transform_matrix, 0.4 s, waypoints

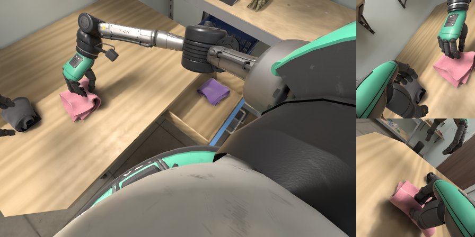R 509 94 848, -5 17 -98, -29 94 18, 5, tips 16 41 122, 19 63 125, 4 61 125, -13 58 122, -27 58 109. L 425 265 954, 14 -3 -99, -98 16 -15, 62, tips 15 -9 125, 21 -86 126, 4 -86 126, -13 -86 122, -28 -88 109. Base. Head -30 62. Camera 97 -32 1295, 31 -23 -92, -50 -87 5
right matrix: -0.956 -0.288 -0.052 0.509 -0.293 0.941 0.170 0.094 0.000 0.178 -0.984 0.848; gripper: 0.005; thumb: 0.016 0.041 0.122; index: 0.019 0.063 0.125; middle: 0.004 0.061 0.125; ring: -0.013 0.058 0.122; little: -0.027 0.058 0.109
left matrix: -0.162 -0.976 0.143 0.425 -0.987 0.160 -0.025 0.265 0.002 -0.145 -0.989 0.954; gripper: 0.062; thumb: 0.015 -0.009 0.125; index: 0.021 -0.086 0.126; middle: 0.004 -0.086 0.126; ring: -0.013 -0.086 0.122; little: -0.028 -0.088 0.109
base: 0.000 0.000 0.000
head: -0.523 1.082

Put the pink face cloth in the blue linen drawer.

right matrix: -0.961 -0.275 -0.030 0.502 -0.276 0.953 0.123 0.108 -0.005 0.126 -0.992 0.889; gripper: 0.000; thumb: 0.019 0.065 0.109; index: 0.020 0.043 0.118; middle: 0.005 0.051 0.121; ring: -0.013 0.055 0.121; little: -0.027 0.057 0.109
left matrix: -0.162 -0.976 0.143 0.424 -0.987 0.160 -0.025 0.265 0.002 -0.145 -0.989 0.954; little: -0.027 -0.088 0.109
head: -0.521 1.079
